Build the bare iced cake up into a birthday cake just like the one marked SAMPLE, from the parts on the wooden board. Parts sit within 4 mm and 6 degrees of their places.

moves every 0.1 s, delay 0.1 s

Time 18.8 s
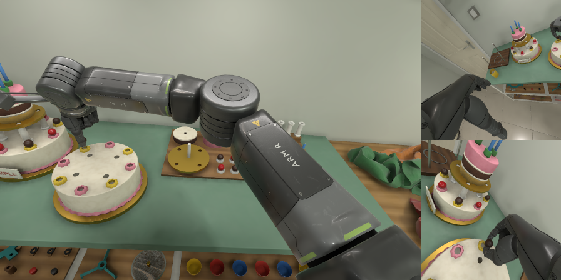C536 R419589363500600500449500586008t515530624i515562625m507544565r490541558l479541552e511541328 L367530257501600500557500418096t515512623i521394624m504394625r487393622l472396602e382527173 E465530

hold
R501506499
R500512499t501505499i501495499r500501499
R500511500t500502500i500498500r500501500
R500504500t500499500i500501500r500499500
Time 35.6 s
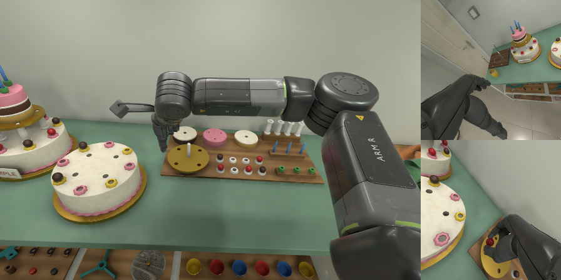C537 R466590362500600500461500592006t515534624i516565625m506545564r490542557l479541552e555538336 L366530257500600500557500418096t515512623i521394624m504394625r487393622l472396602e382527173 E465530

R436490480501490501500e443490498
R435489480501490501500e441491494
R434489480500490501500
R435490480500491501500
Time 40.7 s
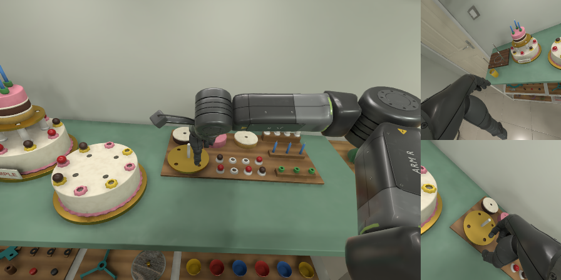C536 R504595361499600500491499600018t515524624i515570626m507544574r490540566l478539559e589545326 L366530257501600500557500418096t515512623i521394624m504394625r487393622l472396602e381527173 E465530

R570511510499510499500
R571511510500510499500
R568511510500509500500
R564510509500507500500
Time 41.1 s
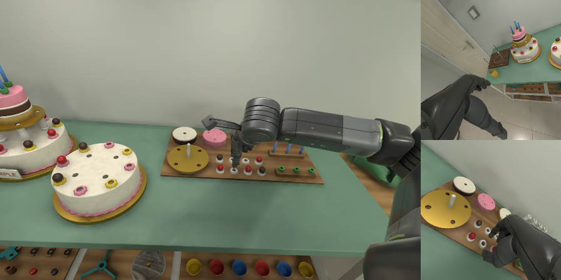C536 R532600365500600500505500600018t515524624i515570626m507544574r490540566l478539559e608554312 L366530257501600500557500418096t515512623i521394624m504394625r487393622l472396602e381527173 E465530

R550510507500505500500
R532511505500503499500
R515508502
hold
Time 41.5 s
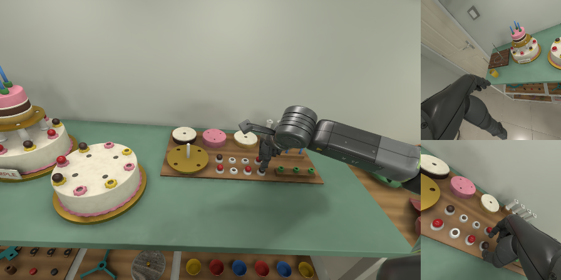C536 R549605368500600500511500599018t515524624i515570626m507544574r490540566l478539559e615559302 L366530257500600500557500418096t515512623i521394624m504394625r487393622l472396602e381527173 E465530

R500500500
hold
hold
hold
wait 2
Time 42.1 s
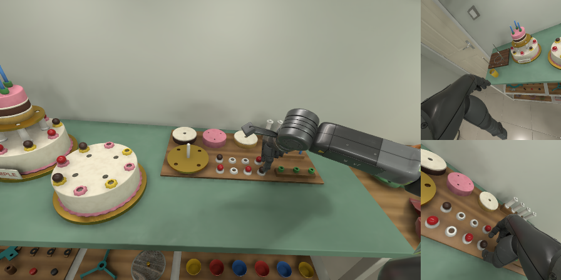C536 R550605368500600500511500599018t515524624i515570626m507544574r490540566l478539559e615559302 L366530257500600500557500418096t515512623i521394624m504394625r487393622l472396602e381527173 E465530

R498499499
hold
hold
hold
R501506501
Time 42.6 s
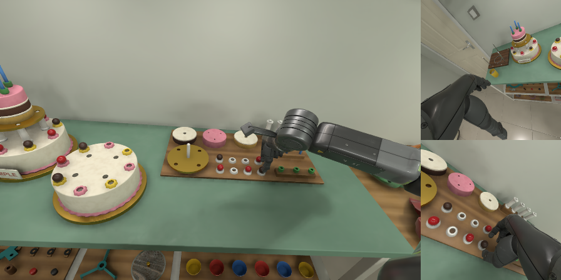C536 R549605368500600500511500599018t515524624i515570626m507544574r490540566l478539559e615559302 L366530257500600500557500418096t515512623i521394624m504394625r487393622l472396602e381527173 E465530

R502513502t500502500i500498499
R502516502t500503500i500495499
R501513501t501505499i501493498m500500497r500501498l501500498
R500508500t500503500i500497500m500500501r500500501l500500501
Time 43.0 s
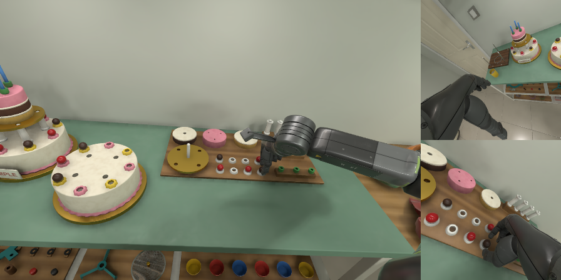C536 R550611369500600500511500599013t515527624i515565625m507544573r490540565l479539559e615559302 L366530257500600500557500418096t515512623i521394624m504394625r487393622l472396602e381527173 E465530

R499503500t500503501i500498501r500500501l500500501
Rt500502501i500504501
Rt500504500i500503500
Rt500505500
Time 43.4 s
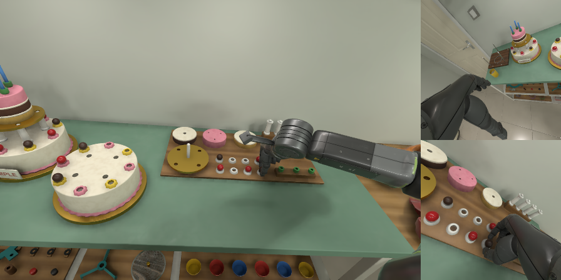C536 R550612369500600500511500599010t515530625i516567625m507544575r490540566l478539560e615559303 L366530257500600500557500418096t515512623i521394624m504394625r487393622l472396602e381527173 E465530

Rt500505500
Rt500503499i500497500m500500499r500500499
Rt500506498i500492499m500500497r500500497l501500497
hold
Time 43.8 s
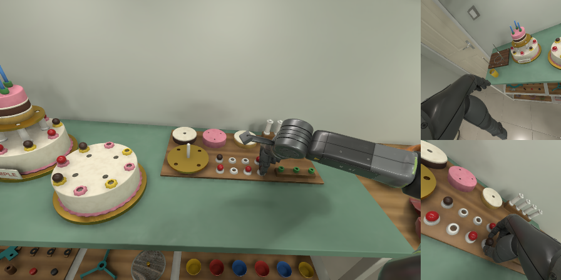C536 R550612369500600500511500599006t515534624i515566625m507544573r490540565l479539559e615559303 L366530257500600500557500418096t515512623i521394624m504394625r487393622l472396602e381527173 E465530

R500493499t501506498m500500497r500500497
R500482499500499500500i501493498m500500497r500500497l500500498e501503497
R489475495500497500500m500500497l500500498
R468475489500495500500m500500497r500500497l500501498
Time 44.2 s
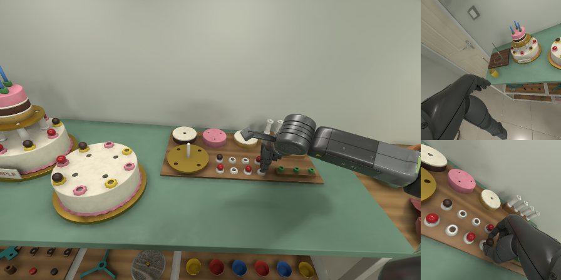C537 R549606368500600500510500600006t516534624i515565625m507544569r490540561l479539555e615559302 L366530257500600500557500418096t515512623i521394624m504394625r487393622l472396602e381527173 E465530

R449479482500492500500
R439485479500489500500t500507499i501494499m500500497r500501498l500501498e472481534
R436489477500488500500e467476534 Le500499499
R436489476500487500500e462475534
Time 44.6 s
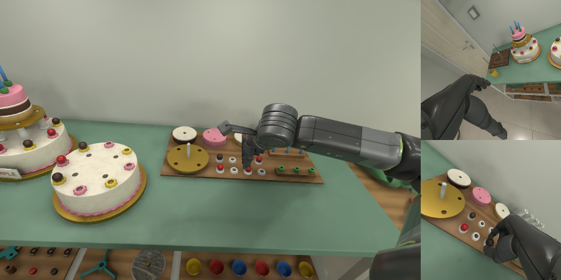C536 R527600361500600500496500600006t515534624i515565625m507544566r490541559l478541553e605552315 L366530257500600500557500418096t515512623i521394624m504394625r487393622l472396602e381527173 E465530

R437489476500487500500m500501498r500501499l500501499e458476533
R437489477500486500500e454477530
R437489477500485501500e450479527
R437489477500485501500e449480523
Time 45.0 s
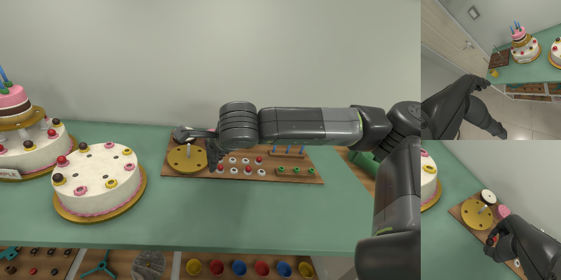C536 R501596351501600501477500597006t515534624i515565626m507545564r490542558l478542552e587543327 L366530257500600500557500418096t515512623i521394624m504394625r487393622l472396602e381527173 E465530

R436489476499485501500e445481520
R437489476499486500500e444484517
R438489477500487501500e443486512
R438489477500488501500e442487508
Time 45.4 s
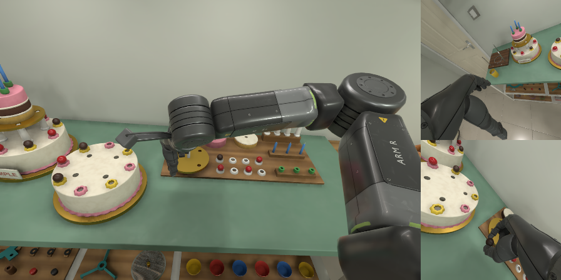C536 R476592342501600500459500591006t515534624i515565626m507545564r490542558l478542552e564536334 L366530257500600500557500418096t515512623i521394624m504394625r487393622l472396602e381527173 E465530

R439489477500489501500e442489504
R442489478500491501500e444488499
R453494482500493501500e453493497
R468499488e468499498
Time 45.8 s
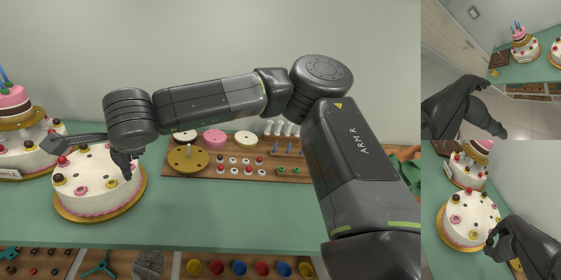C536 R453589334500600500448501585006t515534624i515565626m507545564r490542558l478542552e543531335 L366530257501600500557500418096t515512623i521394624m504394625r487393622l472396602e382527173 E465530

R484502494500498501500
R495502498
hold
hold
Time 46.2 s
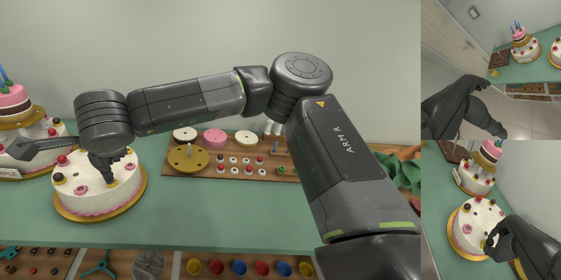C536 R448589332500600500446500584006t515534624i515565626m507545564r490542558l478542552e538532334 L367530257501600500557500418096t515512623i521394624m504394625r487393622l472396602e382527173 E465530

hold
hold
hold
R503499500
R504499500
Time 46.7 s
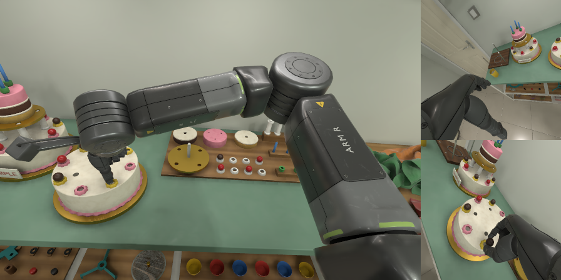C536 R448590332500600500446500584006t515534624i515565626m507545564r490542558l478542552e538532334 L366530257501600500557500418096t515512623i521394624m504394625r487393622l472396602e382527173 E465530

hold
hold
hold
R500505500
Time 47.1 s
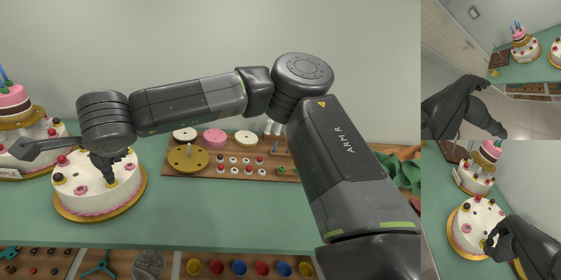C536 R449590332500600500446500584006t515534624i515565626m507545564r490542558l478542552e539532335 L366530257501600500557500418096t515512623i521394624m504394625r487393622l472396602e382527173 E465530

R500510500t500504499i501495499r500501499
R501510500t500501500i500498500r500501500
R501505500t500499500i500501500r500499500
Rt500499500i500501500r500499500
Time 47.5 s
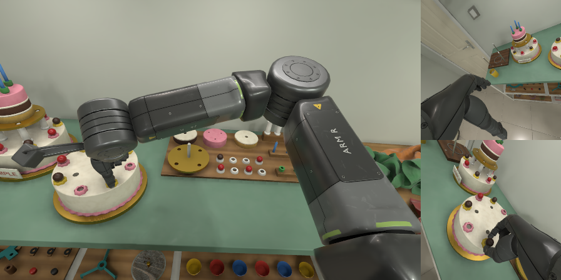C536 R449593332500600500446500584008t515533625i515566626m507545564r490542558l478542552e538534335 L366530257501600500557500418096t515512623i521394624m504394625r487393622l472396602e382527173 E465530

Rt500498500i500502500
Rt500498500i500502500
Rt500493500i500505500m500500502r500500502l500499501
Rt500493500i500503500m500499505r500500503l500498504
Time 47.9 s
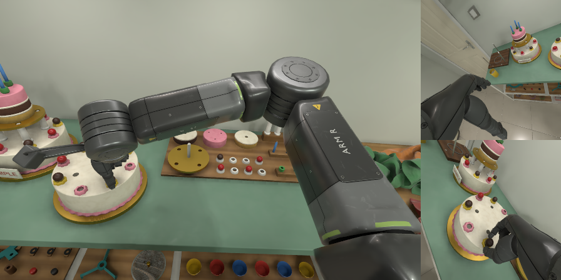C536 R448593332500600500446500584013t515529625i515569626m507545564r490541558l478541553e538534335 L366530257501600500557500418096t515512623i521394624m504394625r487393622l472396602e382527173 E465530

Ri500500499m499500506r500499503l500500503
R502498500m499500506l500500503
R502488500i500499500m500500502r500500502
R503476501500501500500m500500502r500500502l500500502
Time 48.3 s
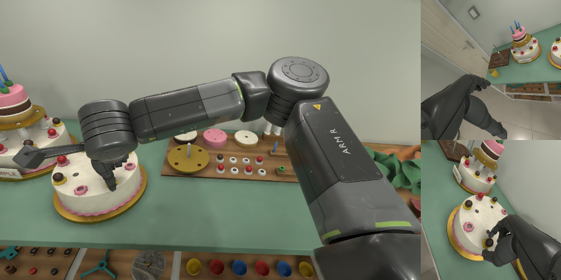C536 R449592332500600500446500584017t515524625i515570625m506544571r490540561l478540556e538533335 L366530257501600500557500418096t515512623i521394624m504394625r487393622l472396602e382527173 E465530

R517476511501504500500m500500502r500500502
R537487525501506500500r500500502
R552500536500508500500m500500502r500500503l501499502
R559508541499510500500e556510500
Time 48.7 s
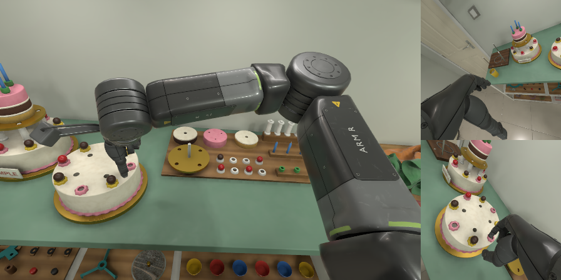C536 R461586341500600500452500588017t515524625i515570626m506544573r490540564l478540558e551532335 L367530257501600500557500418096t515512623i521394624m504394625r487393622l472396602e382527173 E465530

R559512541500511500500
R558511540500511500500
R559512540500512499500
R560512541500512500500
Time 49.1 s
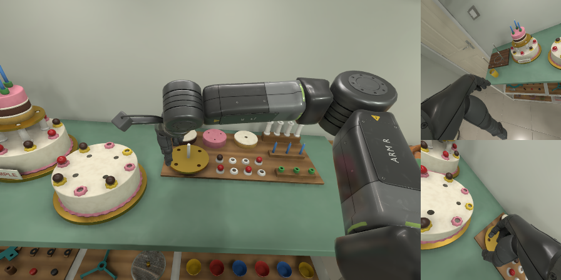C536 R483592357500600500466500594017t515524625i515570626m506544574r490540566l479540559e572539333 L366530257501600500557500418096t515512623i521394624m504394625r487393622l472396602e381527173 E465530

R560512541500511500500
R559512541500510500500e539515485
R556513539501509499500e534511485
R552515537501508499500
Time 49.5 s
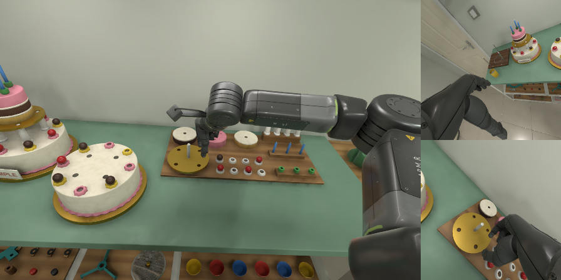C536 R506597374500600500480500598017t515524625i515570626m506544574r490540566l479540559e588545327 L366530257501600500557500418096t515512623i521394624m504394625r487393622l472396602e381527173 E465530

R538519526
R521521513500502500500
R508516504
hold
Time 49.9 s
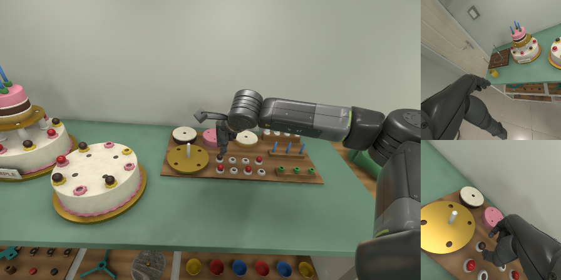C536 R517604381500600500484500599017t515524625i515570626m506544574r490540566l479540559e593548324 L366530257500600500557500418096t515512623i521394624m504394625r487393622l472396602e381527173 E465530

hold
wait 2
R500499499
R499499499
R498499498
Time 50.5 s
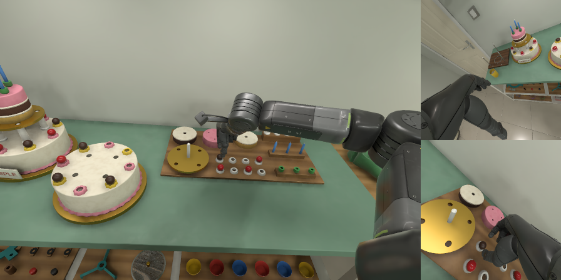C536 R517605381500600500485500599017t515524625i515570626m506544574r490540566l479540559e593549324 L366530257500600500557500418096t515512623i521394624m504394625r487393622l472396602e381527173 E465530

hold
hold
hold
R501506499
R502513499t500502500i499498500
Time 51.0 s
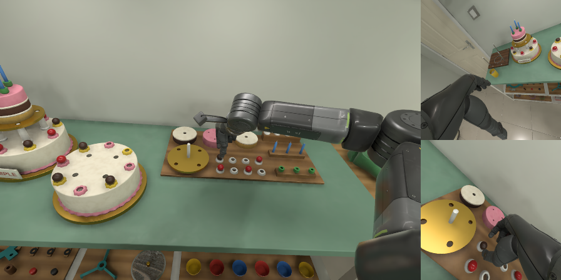C536 R516605381500600500485500599017t515524625i515570626m506544574r490540566l479540559e593549324 L366530257500600500557500418096t515512623i521394624m504394625r487393622l472396602e381527173 E465530

R502516499t500506499i500495499
R501513499t500503500i500497500
R500508500t500505500i500495500
R500503500t500504500
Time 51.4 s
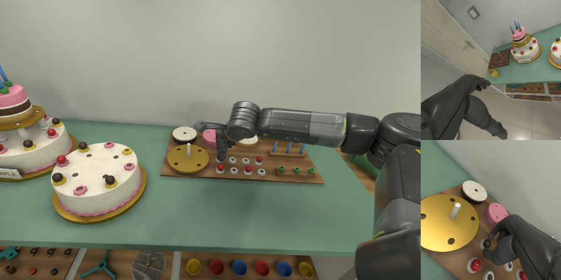C536 R517611380500600500485500599012t515528624i515566625m506544574r490540566l479540559e593550325 L366530257500600500557500418096t515512623i521394624m504394625r487393622l472396602e381527173 E465530

Rt500505500i500495500
Rt500500499
Rt501504499i501495499
R500500499t501508498i501493498m500500497r500500497l500500497
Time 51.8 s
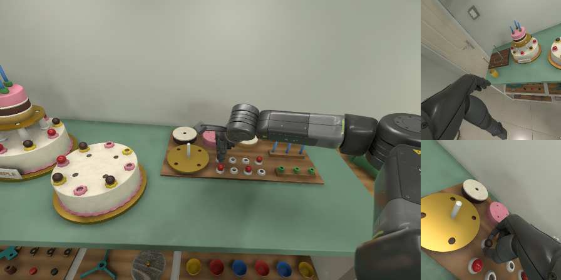C536 R516612381500600500485500599009t515530624i515563626m506544574r490540566l479540559e592550325 L366530257500600500557500418096t515512623i521394624m504394625r487393622l472396602e381527173 E465530

hold
Rt500509498i501493498m500500497r500500497
Rm500500497r500500497l501501498
R501493499t501508498i501492498m500500497l501501498
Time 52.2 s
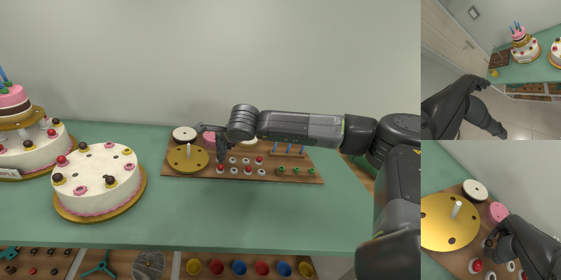C536 R516612381500600500485500599007t515531624i515563626m506544571r491540562l479540557e592550325 L366530257500600500557500418096t515512623i521394624m504394625r487393622l472396602e381527173 E465530

R501481499m500500497r499500497l500501498
R496466498501498500500
R488454496500497500500m500500497r500501498l500500498
R473455492500495500500e484482509
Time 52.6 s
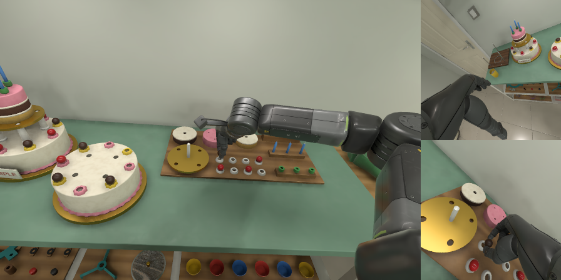C536 R515603380500600500483500599007t515531624i515563626m507544567r490540559l478541554e592548324 L366530257500600500557500418096t515512623i521394624m504394625r487393622l472396602e381527173 E465530

R455467487500494500500e469479514
R441481484500493500500m500500499r499501499l500501499e458480519
R435487483500493500500e451482519
R434488482500493500500
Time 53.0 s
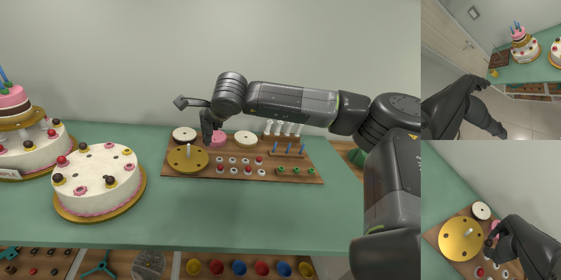C536 R497592376500600500475500597007t515531624i515563626m507544565r490542558l478541552e577540331 L366530257500600500557500418096t515512623i521394624m504394625r487393622l472396602e381527173 E465530

R435488481500493500500
R436488481500493500500
R436488482500494501500
R438490483500494501500
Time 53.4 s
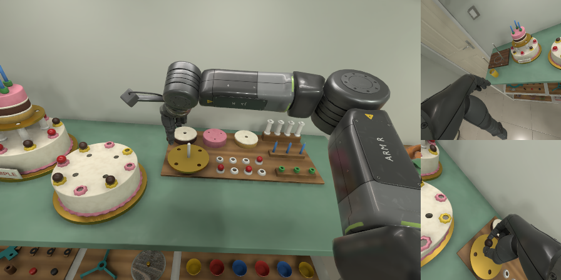C536 R471587368501600500466500594007t515531624i515563626m507544565r490542558l478542552e556535335 L366530257500600500557500418096t515512623i521394624m504394625r487393622l472396602e382527173 E465530

R442494484500495501500
R455502487e457498498
R474511492501499501500e474500498
R490514497e488504500
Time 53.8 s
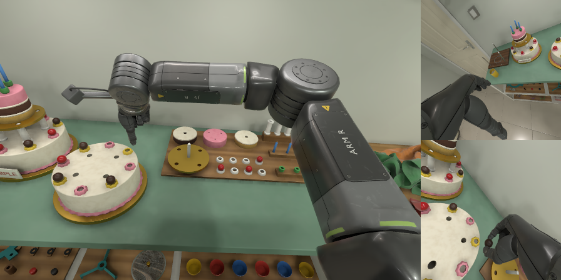C536 R450586363500600500461500592007t515531624i515563626m507544565r490542558l478542552e539534335 L366530257501600500557500418096t515512623i521394624m504394625r487393622l472396602e382527173 E465530

hold
hold
hold
R501499499
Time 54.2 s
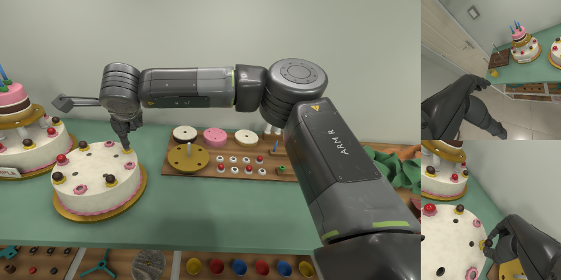C537 R448589362500600500461500592007t515531624i515563626m507544565r490542558l478542552e538534335 L367530256501600500557500418096t515512623i521394624m504394625r487393622l472396602e382527173 E465530

hold
hold
R502499500
hold
R503499500
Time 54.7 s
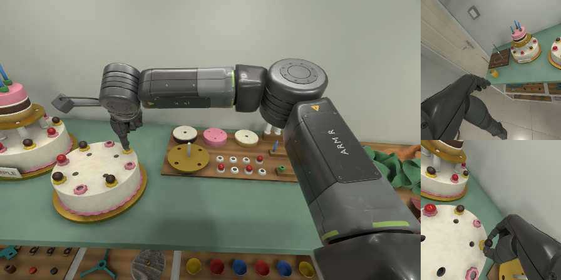C537 R448589362500600500461500592007t515531624i515563626m507544565r490542558l478542552e538535335 L367530256501600500557500418096t515512623i521394624m504394625r487393622l472396602e382527173 E465530

R503498501
hold
R502499500
hold
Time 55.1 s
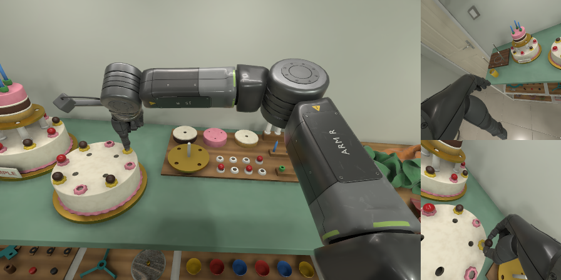C537 R449589362500600500461500592007t515531624i515563626m507544565r490542558l478542552e539535335 L367530256501600500557500418096t515512623i521394624m504394625r487393622l472396602e382527173 E465530

hold
R501505500
R501510501t500505499i501494498
R501510501t500502500i500498500
Rt500499500i500501500
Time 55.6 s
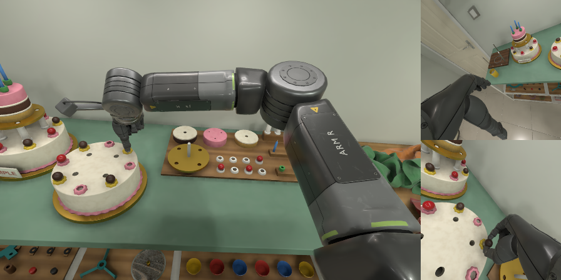C537 R449592363500600500461500592008t515531625i515563626m507544565r490542558l478542552e538536335 L367530256501600500557500418096t515512623i521394624m504394625r487393622l472396602e382527173 E465530

R501500500t500499500i500501500
Rt500498500i500502500
Rt500498500i499502500
Rt500495500i499506500m500500502r500500501l500499501
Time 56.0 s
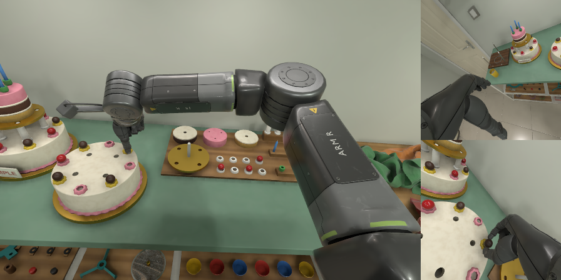C537 R449592363500600500461500592011t515528625i515565626m507544565r490542558l478542552e538536336 L367530256501600500557500418096t515512623i521394624m504394625r487393622l472396602e382527173 E465530

Ri500504500m500501503r500499504l501498503
Rm500500504l500499502
R501499499m500501504r500500504l501498503
Rm500500502r500501503l501498503
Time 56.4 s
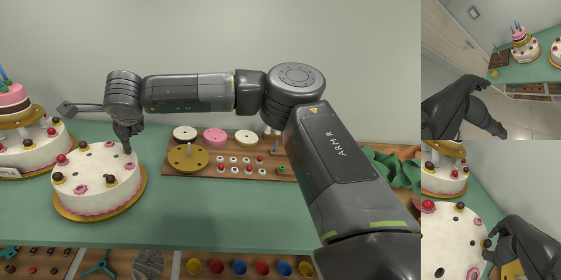C537 R449592363500600500461500592018t515524625i515570626m507545569r490541562l478540555e538536336 L367530256501600500557500418096t515512623i521394624m504394625r487393622l472396602e382527173 E465530

Rm499500502r500500502
R501499500m499500502r500500502l500500502
Rm500500502
Rm500500502r500500502
Rr500499501l500501501
R501492499m500500502
